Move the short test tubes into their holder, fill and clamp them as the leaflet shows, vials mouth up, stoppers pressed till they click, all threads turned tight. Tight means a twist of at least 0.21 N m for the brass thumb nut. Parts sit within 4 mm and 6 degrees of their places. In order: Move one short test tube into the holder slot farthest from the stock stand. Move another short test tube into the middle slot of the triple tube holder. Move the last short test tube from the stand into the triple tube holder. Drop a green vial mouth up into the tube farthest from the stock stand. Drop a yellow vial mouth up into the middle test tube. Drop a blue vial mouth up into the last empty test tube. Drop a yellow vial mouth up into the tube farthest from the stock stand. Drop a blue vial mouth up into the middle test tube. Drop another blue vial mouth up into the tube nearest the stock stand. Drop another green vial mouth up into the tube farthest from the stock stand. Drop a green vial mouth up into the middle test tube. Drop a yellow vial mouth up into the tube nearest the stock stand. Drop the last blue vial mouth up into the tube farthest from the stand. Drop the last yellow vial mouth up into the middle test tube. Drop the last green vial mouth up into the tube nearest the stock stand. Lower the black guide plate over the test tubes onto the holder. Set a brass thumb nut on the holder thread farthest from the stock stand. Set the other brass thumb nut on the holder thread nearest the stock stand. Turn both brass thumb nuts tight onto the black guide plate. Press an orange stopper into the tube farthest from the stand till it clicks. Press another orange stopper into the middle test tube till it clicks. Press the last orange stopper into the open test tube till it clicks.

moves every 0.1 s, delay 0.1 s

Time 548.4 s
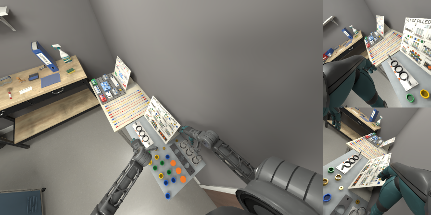C555 R544689313500600499439501579096t515488623i521606624m504606625r487607622e617631226 L464695298501600499560499420096t515512623i521394624m504394625r487393622e433637199

hold
R498499495 L497498496
R495498488 L493494489
R491501477 L486494478
R488508468 L480497468
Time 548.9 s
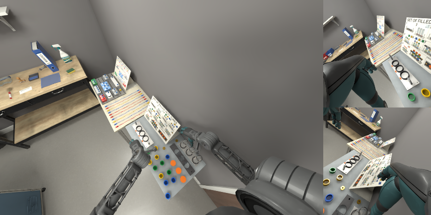C555 R543689310500600500439500579096t515488623i521606624m504606625r487607622e617631224 L462694295501600500560499420096t515512623i521394624m504394625r487393622e431637197

R485514461e495492474 L475501460e475494462
R483516457e504488482 L473503456e473491458
R485515459e505488485 L472503456e475488455
R486514462e503490488 L472503455500500500500e477484454
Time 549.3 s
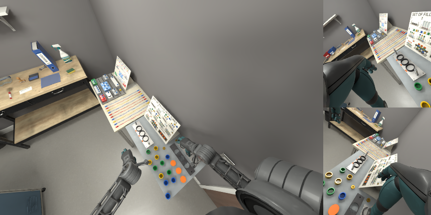C555 R536694293500600500439500579096t515488623i521606624m504606625r487607622e615627215 L452694278501600500560499420096t515512623i521394624m504394625r487393622e422635181

R488511471e504493495 L471502455e478480455
R492508480e506496501 L472503454500501500500e480477455
R496504489e505498503 L472503455e482474456
Re503499502 L472503454e484471458
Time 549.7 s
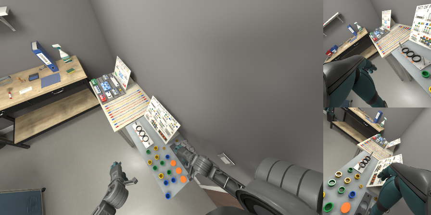C555 R532698282500600500439500579096t515488623i521606624m504606625r487607622e617624212 L440695258501600500560499420096t515512623i521394624m504394625r487393622e412627162

L472503455e486468461
R500500500 L471503455e488465463
L471503455e489463466
L472503454500501500500
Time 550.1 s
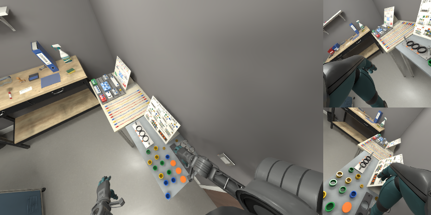C555 R532699281500600499439500579096t515488623i521606624m504606625r487607622e618624212 L427697239501600500560499420096t515512623i521394624m504394625r487393622e406613144

L475503457
L477502463
L482502471
L487502479
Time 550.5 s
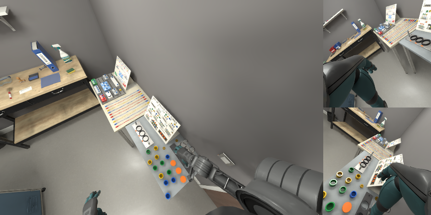C555 R532698281500600499439500579096t515488623i521606624m504606625r487607622e618624212 L417698221501600500560500420096t515512623i521394624m504394625r487393622e403597133

L493501488
hold
L499500500
hold
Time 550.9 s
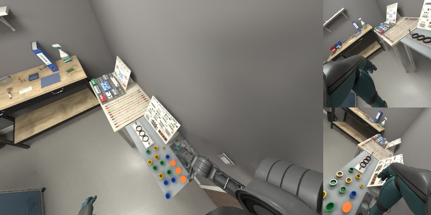C555 R532698281500600499439500579096t515488623i521606624m504606625r487607622e618624212 L414698217501600500560500420096t515512623i521394624m504394625r487393622e403592130

hold
B501500498
B503500493
L500500500 B507500487
B511500480
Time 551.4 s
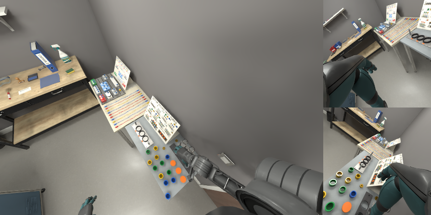C555 R532698282500600499439501580096t515488623i521606624m504606625r487607622e618624212 L414698218501600500560500420096t515512623i521394624m504394625r487393622e403592131

B514500473
B518500466
B522501460
B526502454
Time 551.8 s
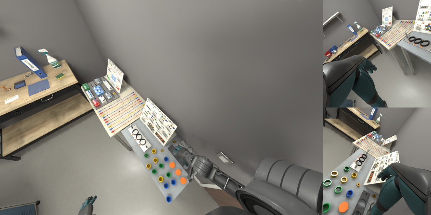C557 R534699281500600499440501580096t515488623i521606624m504606625r487607622e619624211 L415699217501600500559500419096t515512623i521394624m504394625r487393622e403593130

B530503449
B534505443
B537507438
B541509434
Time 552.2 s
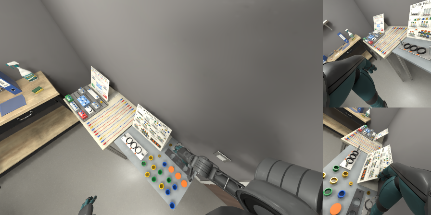C556 R534700281500600499441500581096t515488623i521606624m504606625r487607622e617625209 L414699219501600500558500419096t515512623i521394624m504394625r487393622e401594132

B544512430
B547516426
B549519422
B551523420
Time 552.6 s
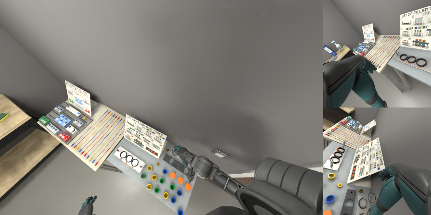C556 R535697283500600499440500580096t515488623i521606624m504606625r487607622e620623212 L416697220501600500559500419096t515512623i521394624m504394625r487393622e404591133

B552528418
B552532416
B550535414
B548539414
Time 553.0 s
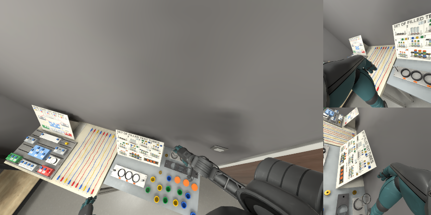C557 R529700279500600499442500581096t515488623i521606624m504606625r487607622e612626207 L409700218501600500557500418096t515512623i521394624m504394625r487393622e395594131

B546542414
B543544415
B539546416
B535547417
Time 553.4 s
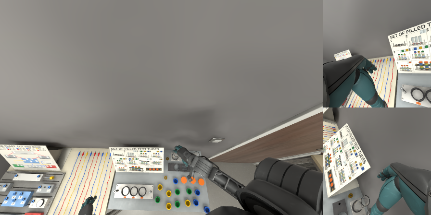C556 R529700280500600499442500582096t515488623i521606624m504606625r487607622e612625207 L409699220501600500557500418096t515512623i521394624m504394625r487393622e395594133

B531548419
B526547422
B522545426
B518543429
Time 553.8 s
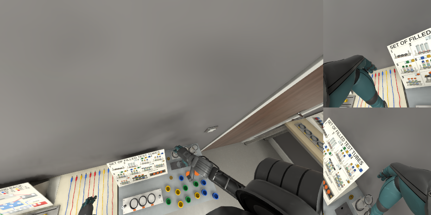C556 R533699279500600499442500581096t515488623i521606624m504606625r487607622e616625207 L413699219501600500557500418096t515512623i521394624m504394625r487393622e399593132

B514540433
B511537438
B508534443
B506530448
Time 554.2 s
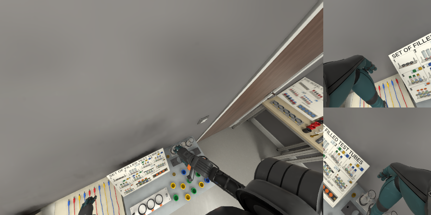C556 R531699279500600499440500580096t515488623i521606624m504606625r487607622e616625209 L412699216501600500559500419096t515512623i521394624m504394625r487393622e400593129

B504526453
B502522459
B501519465
B501515472
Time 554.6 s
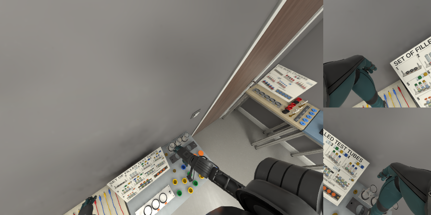C556 R533697279500600499439500579096t515488623i521606624m504606625r487607622e618622210 L414697215501600500560500420096t515512623i521394624m504394625r487393622e403591128

B501511479
B500508486
B500504492
hold
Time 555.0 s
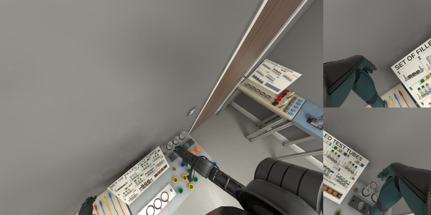C556 R532697280500600500438500579096t515488623i521606624m504606625r487607622e619622211 L415697215501600500561500421096t515512623i521394624m504394625r487393622e405591127

hold
hold
hold
hold
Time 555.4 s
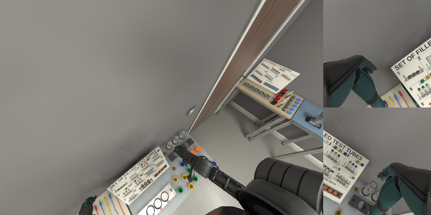C556 R532697280500600499438501579096t515488623i521606624m504606625r487607622e619622212 L415697214501600500561500421096t515512623i521394624m504394625r487393622e405591127

hold
R500502500 L500502500
R500509500e500509500 L500509500e500509500
R500517500e500518500 L500517500e500517500
R500523500e500523500 L501523500e500523500
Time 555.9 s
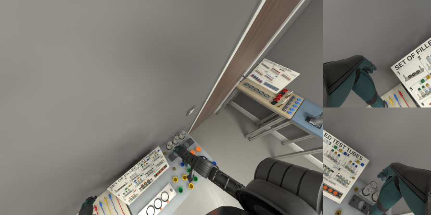C556 R532698280500600499438500579096t515488623i521606624m504606625r487607622e619623212 L415698214501600500561500421096t515512623i521394624m504394625r487393622e405592127

R500525500e499522500 L500525500e501524501
R500525500e499521500 L500525500e501523501
R500520500e500520500 L500520500e500520500
R500513500e502519500 L500513500e499515499
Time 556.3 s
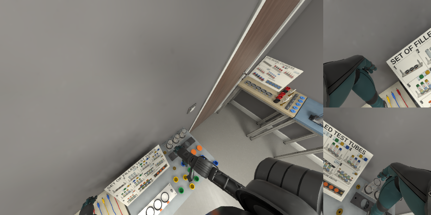C556 R531702283500600499440501580096t515488623i521606624m504606625r487607622e615626213 L412702220501600500559500419096t515512623i521394624m504394625r487393622e401596133

hold
hold
hold
hold
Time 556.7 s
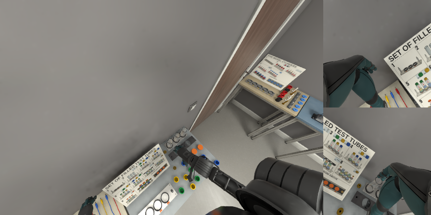C556 R531699282500600499439501579096t515488623i521606624m504606625r487607622e617624212 L413698218501600500560500420096t515512623i521394624m504394625r487393622e401593131

L500501500
hold
Rr500497501
Ri501500500m501500500r500476499
Ri502500500m502500500r501442481
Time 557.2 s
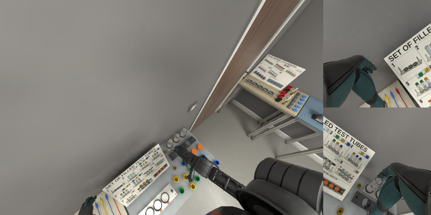C556 R531699282500600499439500579096t515488623i521606624m504606625r487604622e617625212 L413699218501600500560500420096t515512623i521394624m504394625r487393622e402593131

Ri502500500r502441455
Rr503463450
hold
Rr501499489
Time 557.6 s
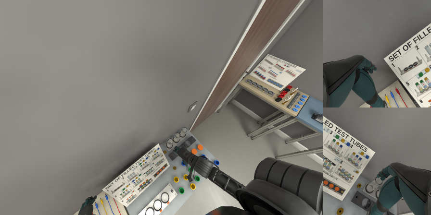C556 R531699282500600499439500579096t515488623i523606624m506606625r490540575e617625212 L413699218501600500560500420096t515512623i521394624m504394625r487393622e402593131

Rr500500495
R499500502t500508501i500489501m500492500r500501496 L500498500
R497501509t500512501i500485501m500488500 L500490500
R494504517t500513501i501487500m500488500 L501484496
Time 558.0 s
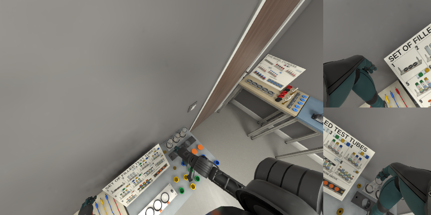C556 R531699282500600499439501579093t515492624i523598626m506602625r490540567e616625212 L413698218501600500560500420096t515512623i521394624m504394625r487393622e401593131

R490513526t500512500i501489500m500488500 L507486483
R488522531t500506500i500495500m500489500 L514494469
R487527536t500505500i500495500m500495500 L518502461
R486529539t500502500i500499500 L520508457
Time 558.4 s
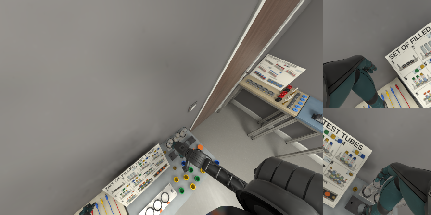C556 R527706294500600499439501579066t515505624i524586625m506586625r490540566e613632221 L417694208501600500560500420096t515512623i521394624m504394625r487393622e401585127

R485530540t500514500i500493500m500495499r500500499 L521511455
R486530538t500501500i500499500m500499500r499500500 L521511455
R488526534t500501500m501499500r500500501 L520511455
R490522528t500496500i500503500r500500501 L521511455499500499500
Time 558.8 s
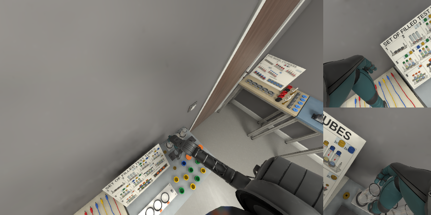C556 R521719310501600499439501579056t515512625i524582625m506584625r490540566e604642236 L425698189500600501560500420096t515512623i521394624m504394625r487393622e402580124

R492516520 L521510456
R495510513 L519510457
L517509462
R500501501 L515507469
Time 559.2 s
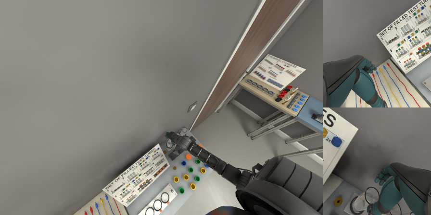C556 R518725318500600499439501579060t515510625i524584625m507584625r490540567e598645244 L434702171501600500560499420096t515512623i521394624m504394625r487393622e404579123

R500500500 L511506478
L507504486
L503502493
hold
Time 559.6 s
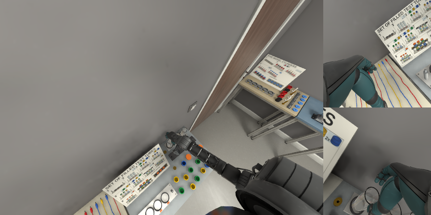C556 R518725318500600500439501579060t515510625i524584625m507584625r490540567e597646245 L438704162501600500560500420096t515512623i521394624m504394625r487393622e405581122

hold
hold
Re507497510
R499500500e515493523
Re518490531
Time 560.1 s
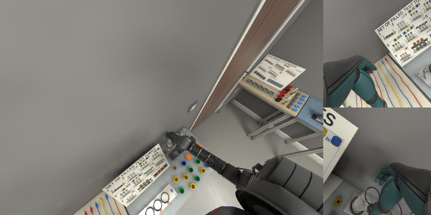C556 R518725318500600499439501579060t515510625i524584625m507584625r490540567e599645246 L438704162501600500560499420096t515512623i521394624m504394625r487393622e405581122

Re518489533
Re515488534
R499499500e513487534
Re510486534
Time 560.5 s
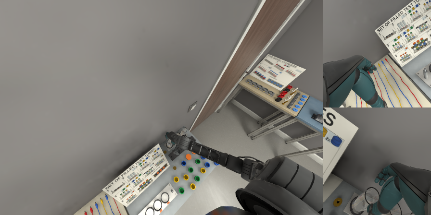C556 R518725318501600500439501579060t515510625i524584625m507584625r490540567e606640259 L438704162501600500560499420096t515512623i521394624m504394625r487393622e405581122

Re507485534
Rm499500500e505484533
Re502486528
hold
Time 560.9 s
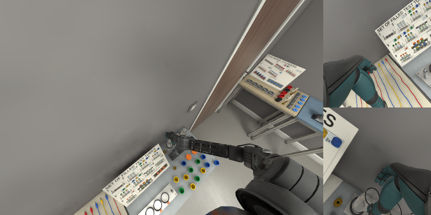C556 R518725318501600500439501580059t515510625i524584625m507584625r490540567e609634273 L438704162501600500560499420096t515512623i521394624m504394625r487393622e405581122

hold
hold
hold
R500505500
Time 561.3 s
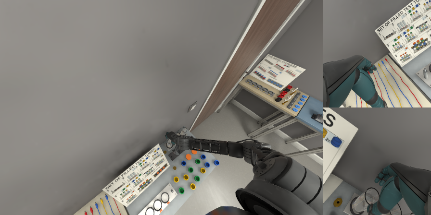C556 R518725318501600500439501580059t515509625i524584625m506584625r490540567e609633277 L438704162501600500560499420096t515512623i521394624m504394625r487393622e405581122

R501511500m501500500
R501516499
R501518500t500505500i500495500m500495500
R500514500
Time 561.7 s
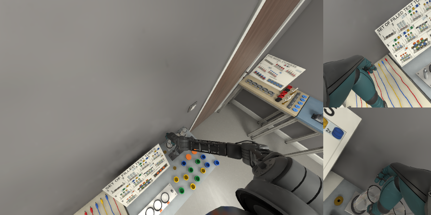C556 R518730318501600500439501579059t515510625i524584625m507584625r490540567e608634276 L438704162501600500560499420096t515512623i521394624m504394625r487393622e405581122

R500508500i500495500m500495500
Rt500504500i500495500m500495500
Rt500504500i500495500m500495500
Rt500504500i500495500m500495500
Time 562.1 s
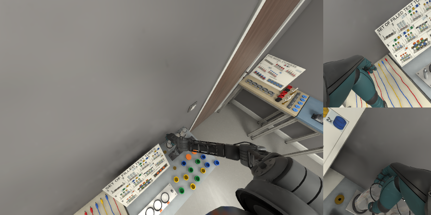C556 R518733318501600500439501579047t515515625i524577625m506577625r490540567e606636275 L438704162501600500560499420096t515512623i521394624m504394625r487393622e405581122

Rt500499500i500495500m500501500
Rt500504499i500498499m500498499r500500499
R500498500t501512498i499496499m500495498r500500497
R500490500t501519497i499494499m500492498
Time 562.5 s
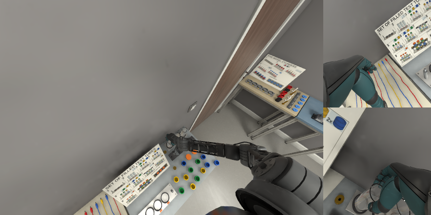C556 R518733318501600500439501580045t515515624i524574625m506576625r490540566e606636275 L438704162501600500560499420096t515512623i521394624m504394625r487393622e405581122

R501481497i499492499m500492498r500500497e511491507
R507480484500499500500t501518497i499491499m500491498r500500497
R513484467500498500500m500490498r500500497
R515491454500497500500r500500497
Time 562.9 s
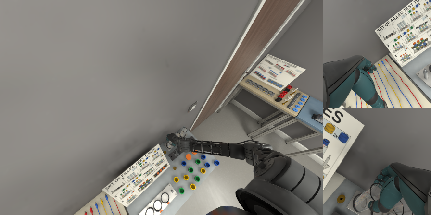C556 R520726313501600500439501579043t515517624i524574625m506576625r490540562e610633276 L438704162501600500560499420096t515512623i521394624m504394625r487393622e405581121

R514495449500496500500r500501497
R510498446500496500500
R506499444500496500500r500501497e511498476
R499499444500496500500e506501477
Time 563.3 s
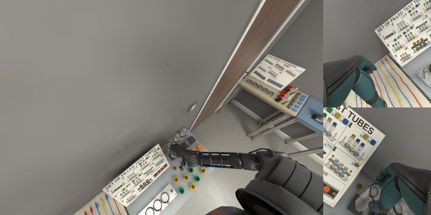C556 R525724291500600500434501576043t515517624i524574626m507575625r490541559e619630266 L438704162501600500560499420096t515512623i521394624m504394625r487393622e405581122

R493499445500495500500
R486499446499495500500r500501499
R481499447499495500500
R476499450500495500500
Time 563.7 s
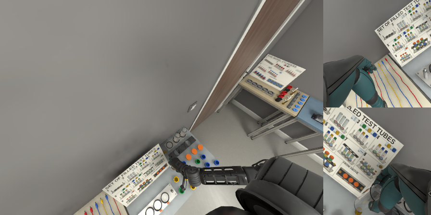C556 R522723268500600499429501571043t515517624i524574626m507575625r490542556e620631255 L438704162501600500560499420096t515512623i521394624m504394625r487393622e405581122

R473499451500495500500e482515476
R470499452500494500500
R469499454500494500500
R468498453499495500500
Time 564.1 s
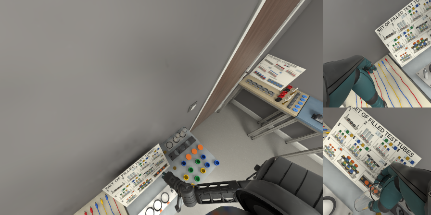C556 R510723247500600500424500565043t515517624i524574626m507575625r490543556e613637244 L438704162501600500560499420096t515512623i521394624m504394625r487393622e405581122

R469498453500495500500
R469499453500495500500e472510477
R469499453500495500500e471509478
R469498454500496500500e470507476
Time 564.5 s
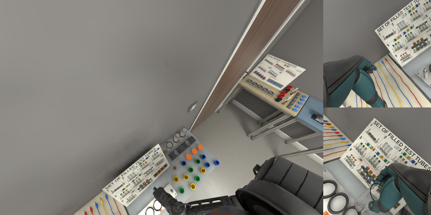C556 R496722226501600500419501559043t515517624i524574626m507575625r490543556e602642233 L438704162501600500560499420096t515512623i521394624m504394625r487393622e405581122

R470498454499496500500e469505476
R472498458499497500500e470503478
R475499464500498500500e473502481
R482499472500498500500
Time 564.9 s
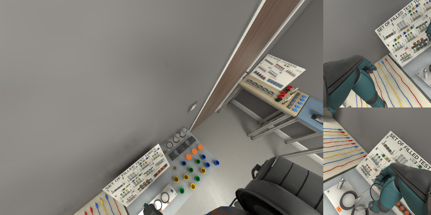C556 R484722208500600500416501555043t515517624i524574626m507575625r490543556e589645223 L438704162501600500560499420096t515512623i521394624m504394625r487393622e405581122

R488499482
R495500491
hold
hold
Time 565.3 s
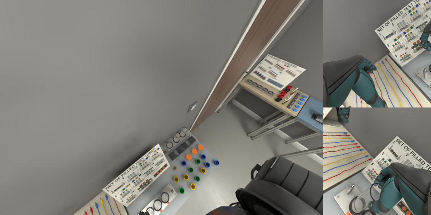C556 R479722201501600500416501554043t515517624i524574626m507575625r490543556e582645218 L438704162501600500560499420096t515512623i521394624m504394625r487393622e405581122

hold
R499507499
R499515499
R500516500501500501500
R500514500
